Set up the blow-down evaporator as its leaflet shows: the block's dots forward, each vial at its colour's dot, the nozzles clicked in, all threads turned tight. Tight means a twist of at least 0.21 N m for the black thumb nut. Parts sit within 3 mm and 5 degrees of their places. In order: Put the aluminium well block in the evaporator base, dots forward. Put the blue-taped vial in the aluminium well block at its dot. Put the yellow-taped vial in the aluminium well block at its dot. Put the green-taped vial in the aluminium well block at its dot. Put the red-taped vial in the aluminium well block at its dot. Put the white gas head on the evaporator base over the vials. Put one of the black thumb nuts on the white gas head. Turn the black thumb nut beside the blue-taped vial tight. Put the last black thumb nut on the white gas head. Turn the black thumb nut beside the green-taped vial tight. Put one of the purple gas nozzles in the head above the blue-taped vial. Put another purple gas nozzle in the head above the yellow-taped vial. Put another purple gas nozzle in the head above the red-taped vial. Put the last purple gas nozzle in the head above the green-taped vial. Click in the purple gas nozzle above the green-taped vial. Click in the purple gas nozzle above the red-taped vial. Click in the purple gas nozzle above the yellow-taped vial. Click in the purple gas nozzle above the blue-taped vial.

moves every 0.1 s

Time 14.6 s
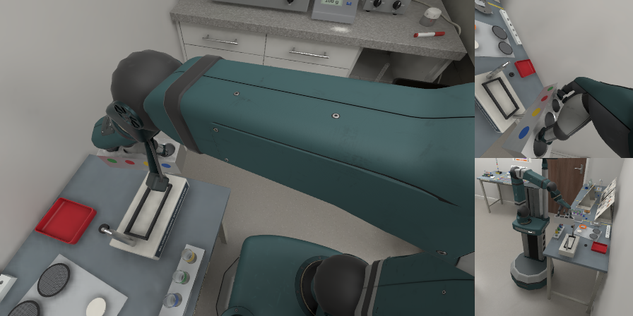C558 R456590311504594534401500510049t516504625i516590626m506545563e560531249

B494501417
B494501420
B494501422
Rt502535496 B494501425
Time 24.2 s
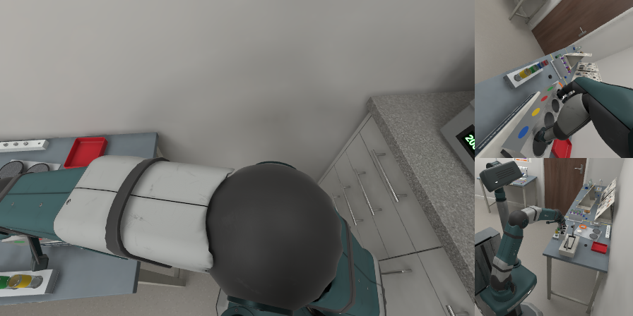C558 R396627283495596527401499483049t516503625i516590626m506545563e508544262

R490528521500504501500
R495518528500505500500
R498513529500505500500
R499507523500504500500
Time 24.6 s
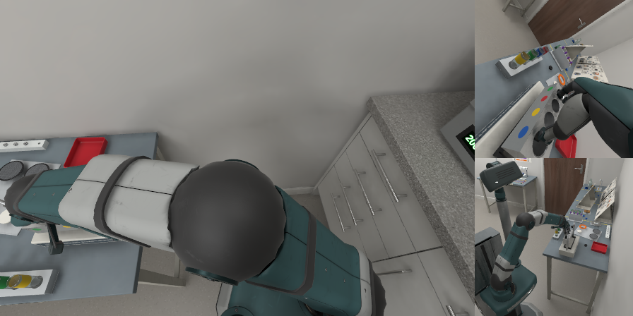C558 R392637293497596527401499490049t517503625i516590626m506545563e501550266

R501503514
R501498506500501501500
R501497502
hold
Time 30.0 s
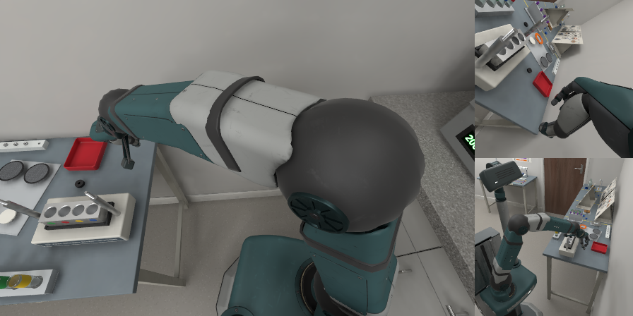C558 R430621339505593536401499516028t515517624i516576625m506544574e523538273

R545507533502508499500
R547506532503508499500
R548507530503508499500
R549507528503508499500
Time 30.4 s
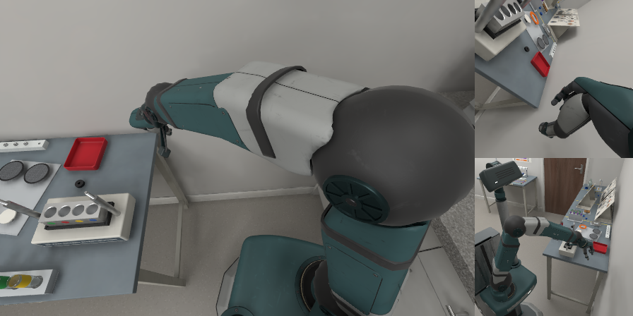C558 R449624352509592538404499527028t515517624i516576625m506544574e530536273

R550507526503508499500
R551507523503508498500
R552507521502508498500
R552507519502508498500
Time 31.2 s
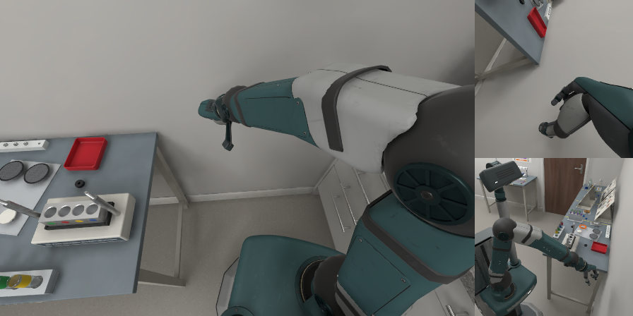C558 R491631366522589541412500548028t515517624i516576625m506544574e542533270

R545506507502507498500
R535504505502505498500
R523503503501504499500
R512501501
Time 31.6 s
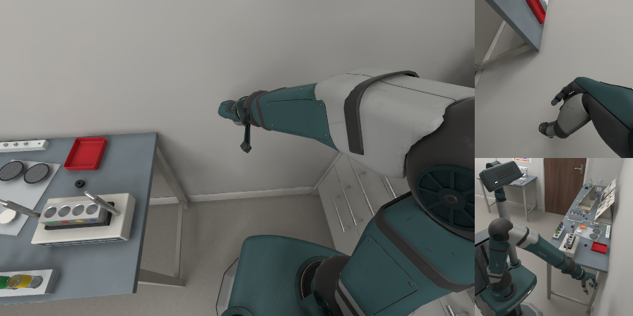C558 R504632367526587541416500554028t515517624i516576625m506544574e545532269

R505500501
hold
hold
hold
B499500498
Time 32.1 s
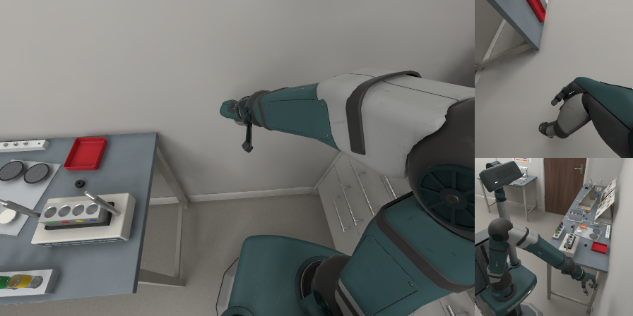C558 R504632368526587541416500554028t515517624i516576625m506544574e546532269

B495500494
B490500487
B484500480
B479501473
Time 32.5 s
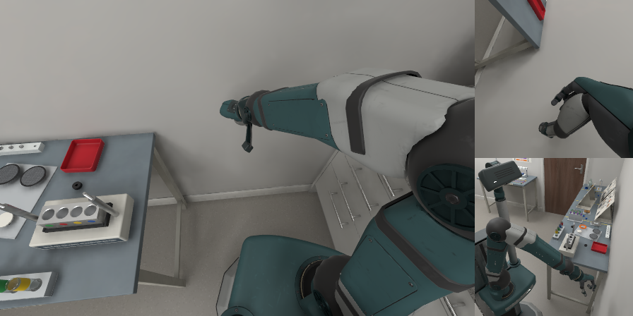C558 R504632368527587541416500554028t515517624i516576625m506544574e546532268

R501500500 B474501467
B469501462
B463501457
B458502449
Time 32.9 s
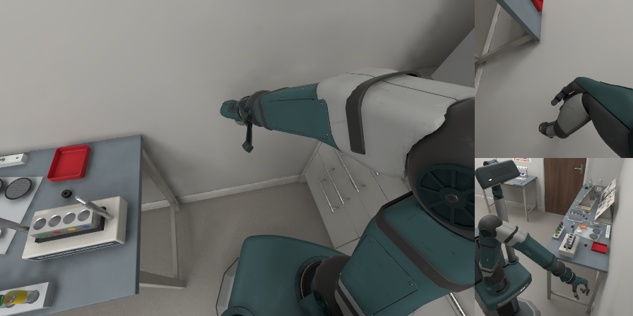C558 R505633368527587541416500554028t515517624i516576625m506544574e546532268

R501499499 B454502443
B451503439
B447503435
R500500500500500500500 B444504430
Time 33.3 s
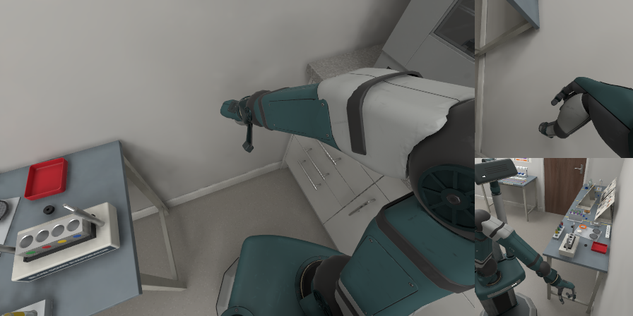C558 R505632368527587541416500554028t515517624i516576625m506544574e546532268

B441504427
B438505424
B435505421
B433505418
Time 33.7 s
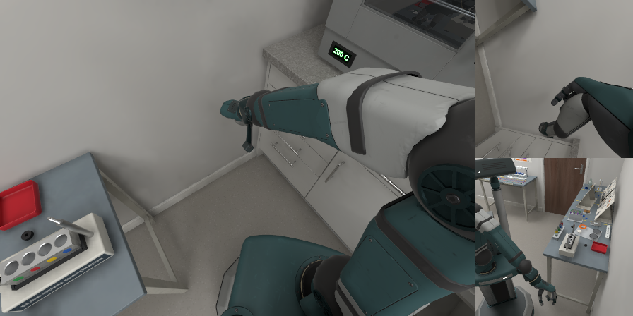C558 R505632368527587541416500554028t515517624i516576625m506544574e546532268

R501500500 B431505417
B430506415
B430506413
B430506414
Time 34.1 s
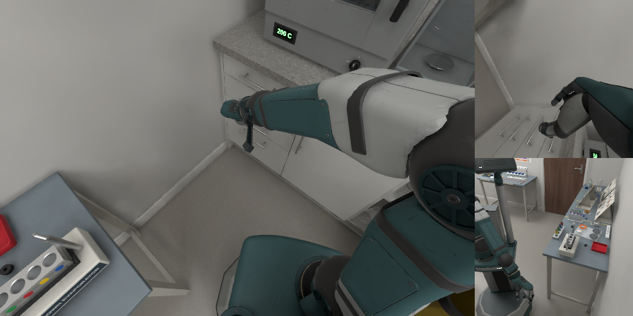C558 R505632368527587541416500554028t515517624i516576625m506544574e546532269

B430506416
B430506416
B431506416
B433506418
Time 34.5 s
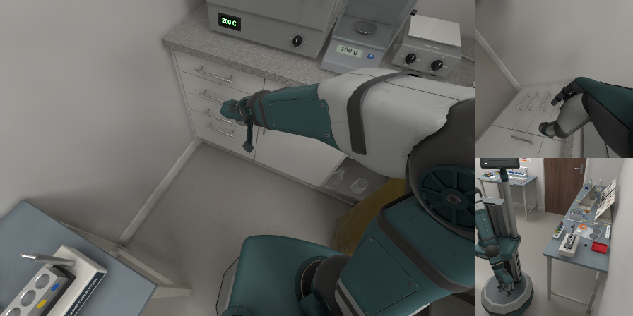C558 R505632368527587541416500554028t515517624i516576625m506544574e546532269

B435506421
B437505425
B440505428
B443505431
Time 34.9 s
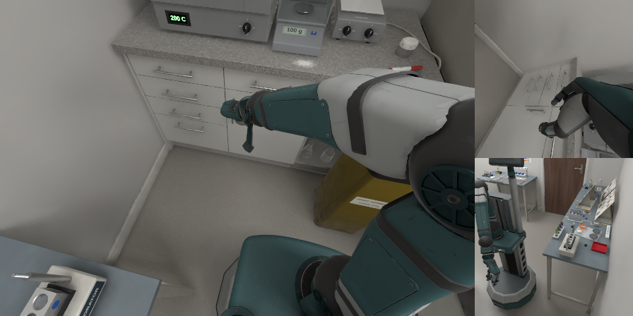C558 R505632368527587541416500554028t515517624i516576625m506544574e546532269

R500500501 B447505435
B450504441
B454503448
B458503454
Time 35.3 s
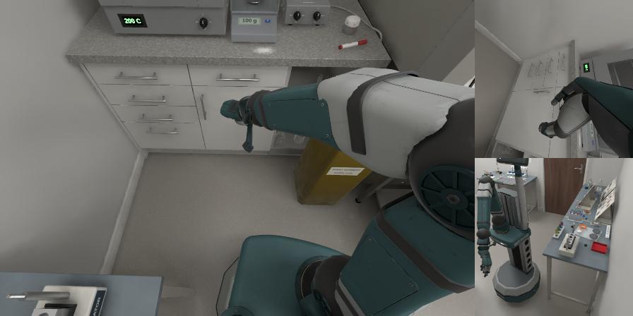C558 R505632368527587541416500554028t515517624i516576625m506544574e546532269

B463502458
R500500501 B468502465
B473502472
B478501479
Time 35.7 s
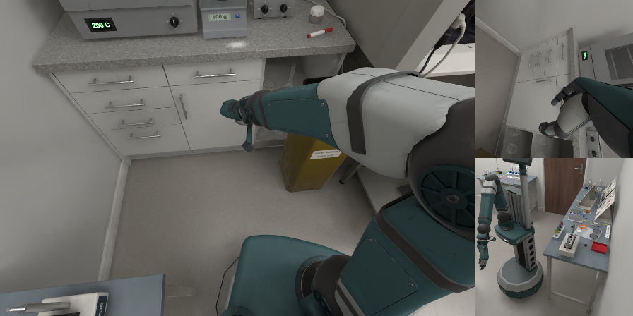C558 R505632368527587541416500554028t515517624i516576625m506544574e546532269

R500500500 B483501486
R499501500 B489501490
B494501494
hold
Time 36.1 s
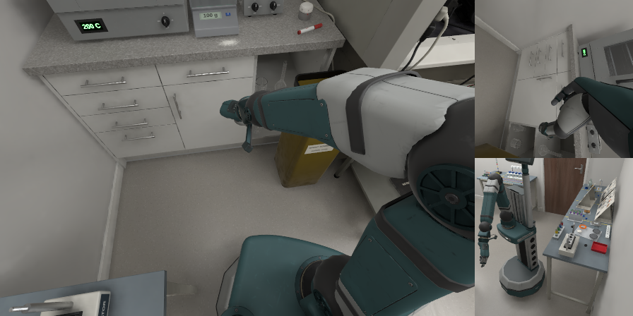C558 R504632368526587541416500554028t515517624i516576625m506544574e546532269

hold
hold
hold
hold
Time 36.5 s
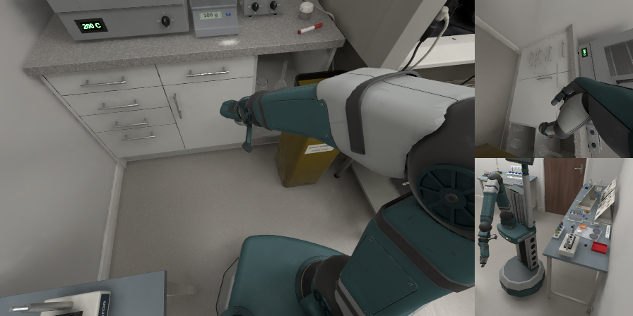C558 R504633368527587541416500554028t515517624i516576625m506544574e546532269

hold
hold
hold
hold
Rt500499500i500502500 B500500500
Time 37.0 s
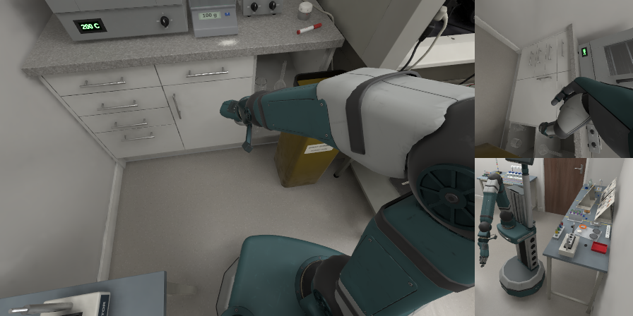C558 R504633368527587541416500554028t515517624i516576625m506544574e546532269

Rt500493501i501509501m500501511
Rt500483501i504517501m499513533
Rt500477500i505524499m499543547
Rt500478498i506517499m501557538
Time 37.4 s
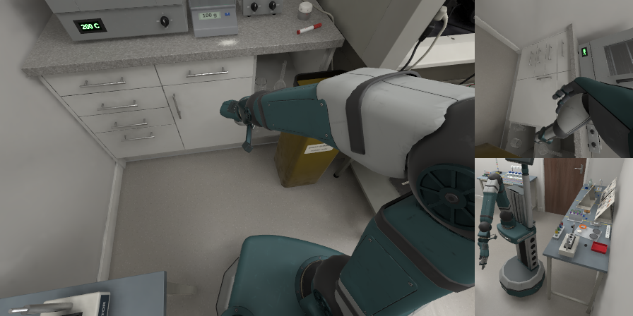C558 R504633368527587541416500554071t515498625i520598626m505568618e546532269

Rt500486497i505510498m502548516
Ri503505498
Ri501503499m500510499
Rt500499500
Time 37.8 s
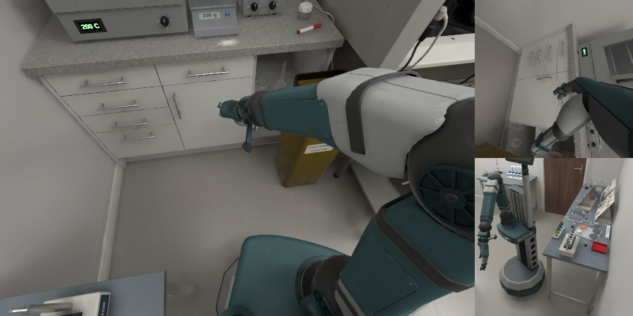C558 R504633368527587541416500554096t515488623i524606624m506605625e546532269

Rm500502500
hold
hold
R500499500t500504501i500494501m500495500
R500498500t500512501i500485501m500488500
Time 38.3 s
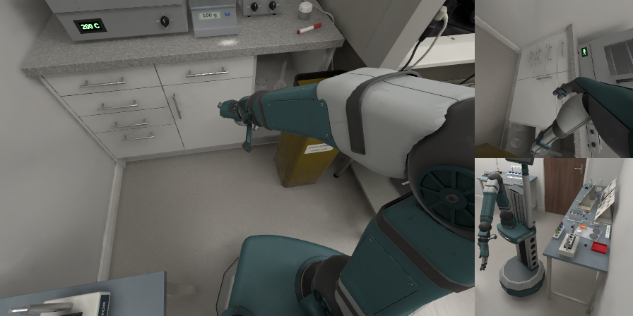C558 R504632368527587541416500554096t515490624i523602625m506603625e546532269

Rt500512501i500486501m500488500
Rt500513500i500488500m500488500
Rt500512500i500489500m500488500
Rt500513500i500489500m500488500
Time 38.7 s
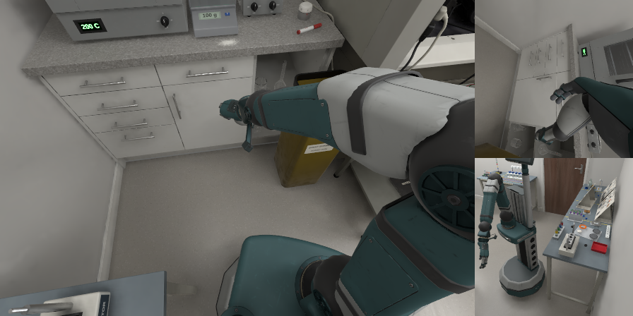C558 R504632368527587541416500554064t515507624i523584626m506587625e546532268

Rt500512500i500490500m500488500
Rt500504500i500495500m500495500
Rt500503500i500497500m500495500
R500501500t500503500
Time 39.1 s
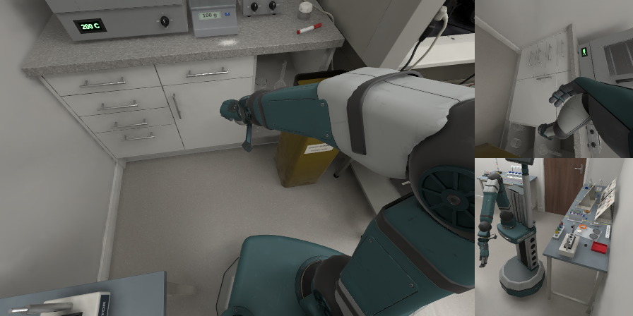C558 R504632368527587541416500554048t515515624i523577626m506578625e546532268

Rt500507499i500496499m500496499
Rt500502500i500499500m500499500
hold
hold
B498500501
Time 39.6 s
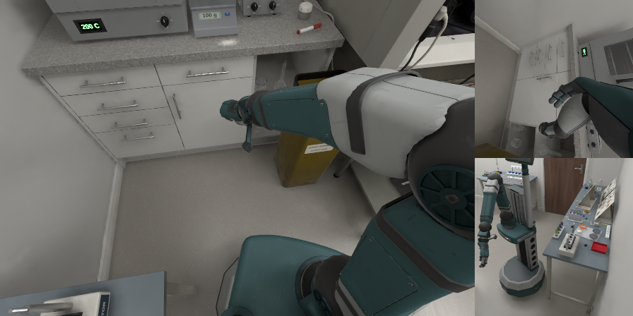C558 R504632368527587541416500554044t515517624i523576626m506577625e546532269

B494500503
B487500507
R499499499 B479500511
B471499517
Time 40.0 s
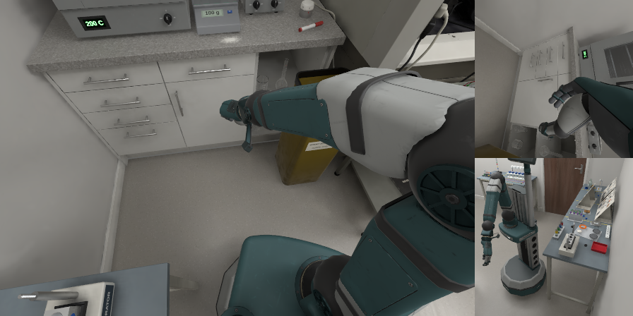C559 R504632368526587541416500554044t515517624i523576626m506577625e546532270

B464499522
B458499523
B453498524
B447498528
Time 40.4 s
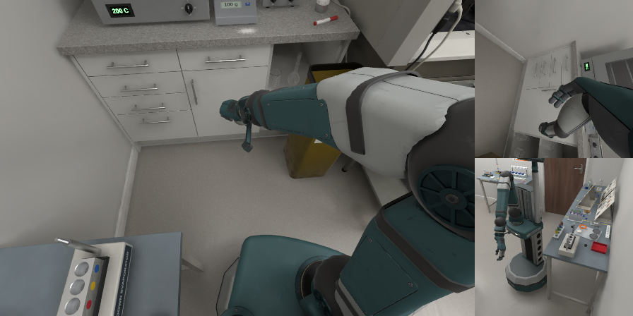C559 R504632368526587541416500554044t515517624i523576626m506577625e547532271

B442498529
B437497529
R500500499500500500500 B434497531
B430497531
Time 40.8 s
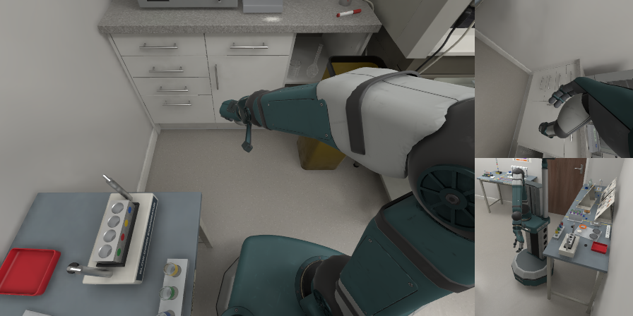C558 R504632368526587541416500554044t515517624i523576626m506577625e547532272

B428497531
B426497532
B425497531
B425497531
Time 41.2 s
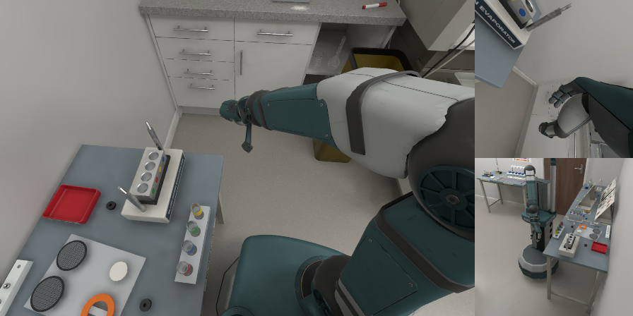C558 R504632368526587541416500554044t515517624i523576626m506577625e547532272

B426497531
B428497530
B429497529
B432497528
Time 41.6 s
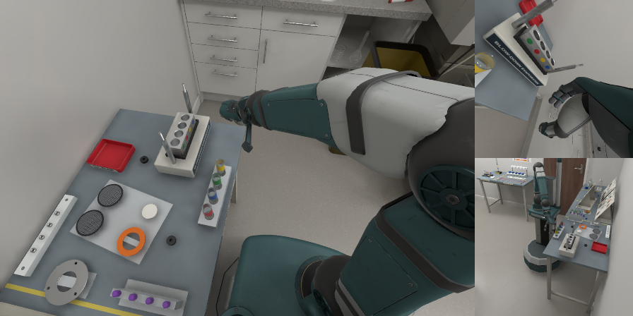C558 R504632368526587541416500554044t515517624i523576626m506577625e547532272

B435498526
B440498524
B444498523
B449498521
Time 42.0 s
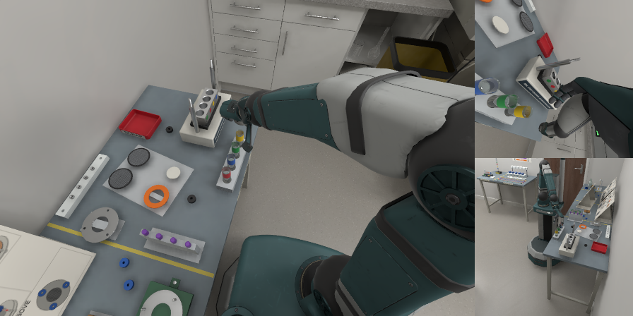C558 R504632368526587541416500554044t515517624i523576626m506577625e547532271

B455499518
R501500501 B462499515
B468499513
B475499510
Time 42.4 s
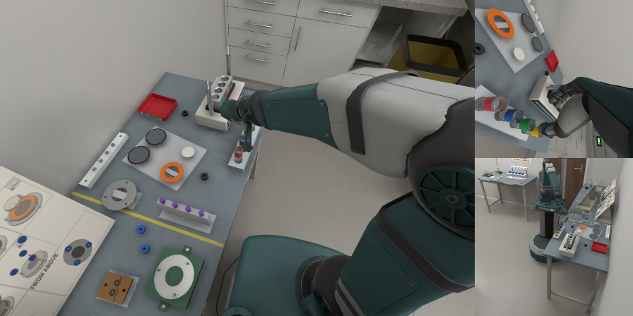C558 R504632368527587541416500554044t515517624i523576626m506577625e546532270

B482499506
B489499503
hold
R500500500
